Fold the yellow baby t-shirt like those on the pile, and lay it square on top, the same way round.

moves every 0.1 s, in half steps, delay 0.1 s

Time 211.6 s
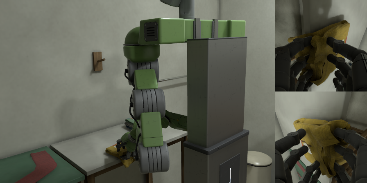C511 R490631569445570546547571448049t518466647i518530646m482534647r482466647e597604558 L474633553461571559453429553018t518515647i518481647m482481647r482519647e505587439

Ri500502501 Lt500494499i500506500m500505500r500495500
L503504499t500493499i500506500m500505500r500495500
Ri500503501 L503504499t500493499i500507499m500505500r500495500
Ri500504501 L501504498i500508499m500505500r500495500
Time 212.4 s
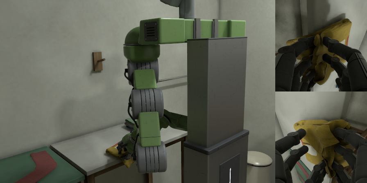C511 R490631569445570546547571448050t518466647i518531647m482534647r482466647e597604558 L475634552461571559453429553005t518508648i518487649m482490648r482509647e504586438

Lt500498499m500508499r500492499
Ri500505501 L502500501m500509499r500497499
Ri500504501 L499492502t500486493i500520491m500520489r500480489
L498484503t500474485i500535479m500536475r500464476
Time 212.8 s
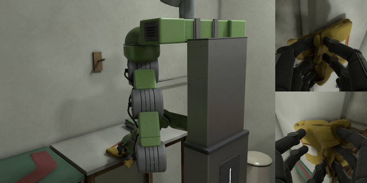C511 R490631569445570546547571448055t518466647i518536646m482534647r482466647e597604558 L475635552461570559453429553006t518509648i518486648m482492649r482509649e503586438

L498478503t500467478i500545468m500545463r500453463
Ri500499500 L498474503i500544468r500454464
Ri500498500 L497474505
Ri500497500 L497474505
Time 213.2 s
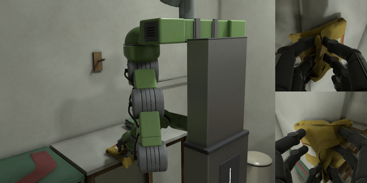C511 R490631569445570546547571448057t518466647i518538647m482534647r482466647e597604558 L475630552461571559453430553001t519506647i518488647m482493648r482508648e504586439

L498476503
Ri500496500 L498482503
Ri500496500 L499490502
Ri500495500
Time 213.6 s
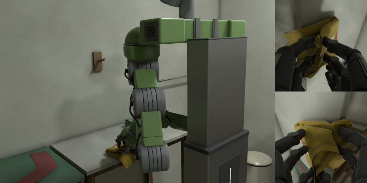C511 R490631569445570546547571448056t518466647i518537647m482534647r482466647e597604558 L474626553461571559453430553001t519506647i518488647m482493648r482508648e506587440

Ri500495499
Ri500495499
Ri500495499
Ri500495500 L501502503497498498500
Ri500495500 L499506504493498496500
L497510508487498494500
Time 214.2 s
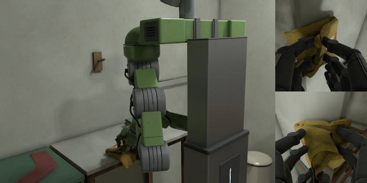C511 R490631569445570546547571448054t518466647i518535646m482534647r482466647e597604558 L474625553461571558452430553001t519506647i518488647m482493648r482508648e506587440

L494514508484498492500
L494514508482498491500e512528547
Ri500496499 L494514508482498491500m500545464e508528546
L496516507484498492500e503522543
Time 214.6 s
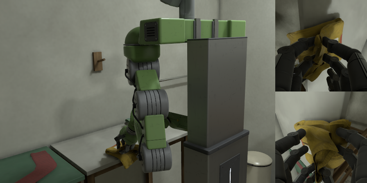C511 R490631569445570546547571448053t518466647i518534647m482534647r482466647e597604558 L473628554464579550447439559001t519506646i518488647m482493648r482508648e508591448

L497516505487498494500
Ri500498500 L498516503488498497500
Ri500500501 L498514503489496498500
Ri500501501 L501512503
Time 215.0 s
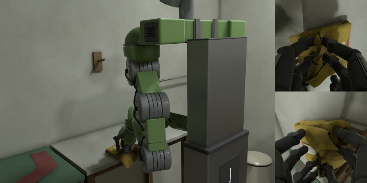C511 R490631569445570546547571448049t518466647i518531646m482534647r482466647e597604558 L472632555467585541444447564001t519506646i518488647m482493648r482508648e508595456

Ri500502501 L501510503496498499500
Ri500503501
hold
Ri500504501
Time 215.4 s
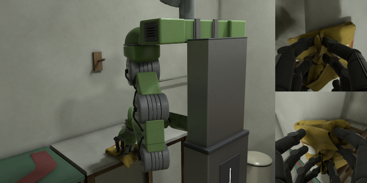C511 R490631569445570546547571448050t518466647i518531646m482534647r482466647e597604558 L472634555467586538443450565001t519506646i518488647m482493648r482508648e507596458

hold
Ri500505500
hold
Ri500506500
hold
Ri500505501
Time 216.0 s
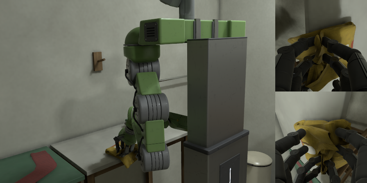C511 R490631569445570546547571448052t518466647i518533646m482534647r482466647e597604558 L472634555467586537443450565001t519506646i518488647m482493648r482508648e507596458

Ri500504501 L500502500
L500504500
L499506502
Ri500499500 L499508502
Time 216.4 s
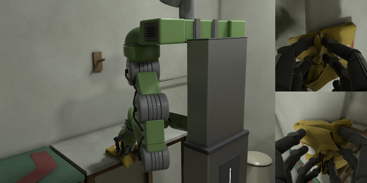C511 R490631569445570546547571448057t518466647i518538647m482534647r482466647e597604558 L472634555467587537443450565001t519506646i518488647m482493648r482508648e507596458

Ri500498500 L499508502
Ri500497500 L499506502
hold
Ri500496500
Ri500496500
Ri500495500 L498504503498504499500
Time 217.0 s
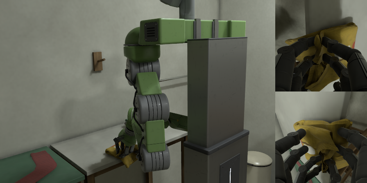C511 R490631569445570546547571448056t518466647i518537647m482534647r482466647e597604558 L472635555467586538443450565001t519506646i518488647m482493648r482508648e507596458

L496502507498508499500
Ri500495499 L494502508500510500500
L493502510500510500500
Ri500495499 L493500510500510500500
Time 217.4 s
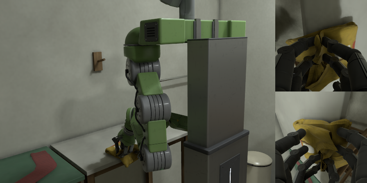C511 R490631569445570546547571448054t518466647i518536647m482534647r482466647e597604558 L472635557469587539446450568001t519506646i518488647m482493648r482508648e509596459

L492500512500512500500
L492500512500514500500
L492500512500512500500
L492498512500512500500
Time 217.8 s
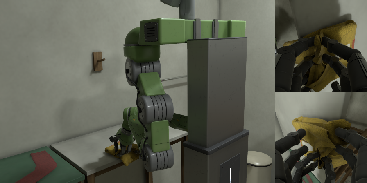C511 R490631569445570546547571448051t518466647i518532646m482534647r482466647e597604558 L470635558472586542452450572001t519506646i518488647m482493648r482508648e511597461

Ri500500501 L493498510500512500500
Ri500501501 L494498508500510500500
Ri500502501 L496500507500506500500
Ri500503501 L498500503500504500500
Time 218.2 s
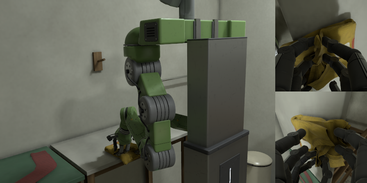C511 R490631569445570546547571448049t518466647i518531646m482534647r482466647e597604558 L469634561476586544458450576001t519506646i518488647m482493648r482508648e512598463

Ri500504500
Ri500504500
Ri500505500
hold
Ri500505501
Ri500505501
Ri500506501
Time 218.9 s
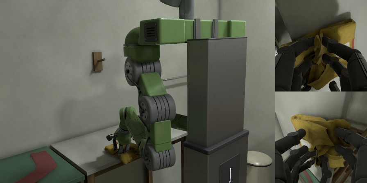C511 R490631569445570546547571448051t518466647i518532646m482534647r482466647e597604558 L469634561476586544459450576001t519506646i518488647m482493648r482508648e512598464

hold
hold
Ri500505501
hold
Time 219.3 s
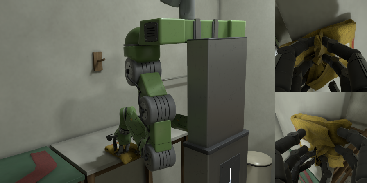C511 R490631569445570546547571448056t518466647i518537647m482534647r482466647e597604558 L469634561476586544459450576001t519506646i518488647m482493648r482508648e512598464

Ri500501500
Ri500499500
Ri500498500
Ri500497500
Ri500496500 L500498500
Ri500496500 L500494500501500498500
Ri500495500 L500490500504500498500
Ri500495499 L501484498507500497500
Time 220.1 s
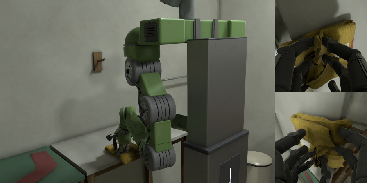C511 R490631569445570546547571448056t518466647i518538647m482534647r482466647e597604558 L469634561477586545459450576001t519506646i518488647m482493648r482508648e512598464

Ri500494499 L501480498509500497500
L501478498511502498500
L501478496514502497500
Ri500495500 L503474495517502497500
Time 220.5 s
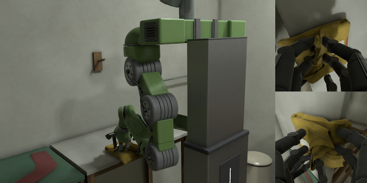C511 R490631569445570546547571448055t518466647i518536647m482534647r482466647e597604558 L469630561478584550458446573001t519506646i518488647m482493648r482508648e515597462

L503474495519502496500
Ri500494500 L503476495519502496500
Ri500494499 L503478495519502496500
L503482495514504497500
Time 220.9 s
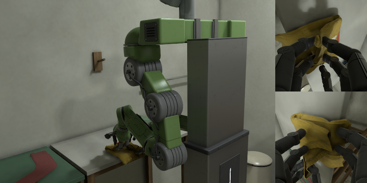C511 R490631569445570546547571448054t518466647i518535647m482534647r482466647e597604558 L470624560482577561457438566001t519506646i518488647m482493648r482508648e522594459

L502488497509502497500
L500492500506500499500
Ri500500501
hold
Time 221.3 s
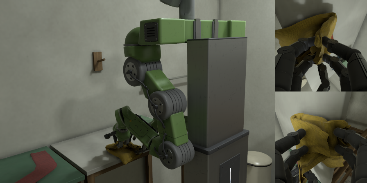C511 R490631569445570546547571448049t518466647i518530646m482534647r482466647e597604558 L470621559484572567457434561001t519506646i518488647m482493648r482508648e527593458

Ri500502501
Ri500503501
R499500502498500499500i500503500
R498494503497498501500i500504500
R495488504496496502500t500504500i500497500m500496500r500504500
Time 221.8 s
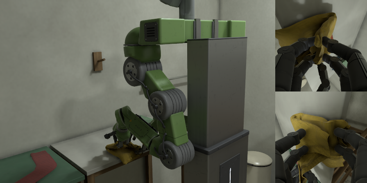C511 R490631569445570545548571448050t518466647i518531646m482534647r482466647e597604558 L470621559483572567457433561001t519506646i518488647m482493648r482508648e527593458

R491492506496496502500t500505500m500495500r500505500
R488500507496498502500t500505500m500495500r500505500
R488502507498498503500t500505499i500494499m500493499r500507499
R488502507498496503500t500513496i500482495m500481495r500519495
